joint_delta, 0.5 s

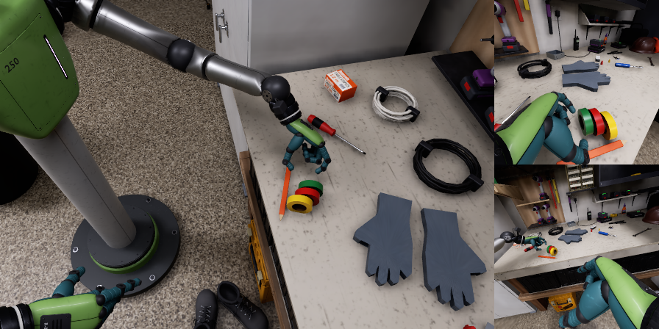R joints 17 58 17 101 98 -84 23, 480 -379 223, -6 70 -71, 100 9 0, 62, tips 15 -6 124, 15 99 126, 6 44 74, -10 40 66, -22 39 60. L joints 58 11 -37 57 47 -53 41, 773 46 71, 7 -61 -79, -99 -11 0, 36, tips 16 -11 116, 16 -81 115, 6 -44 74, -10 -40 66, -21 -39 60. Camera 762 -487 864, -15 53 -83, 96 28 1

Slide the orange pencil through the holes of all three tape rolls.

Rt500500500i500500500m500500501r500500501l500500500 L539502388549369372561486t501491491i501509493m500501500r500499500l501500500
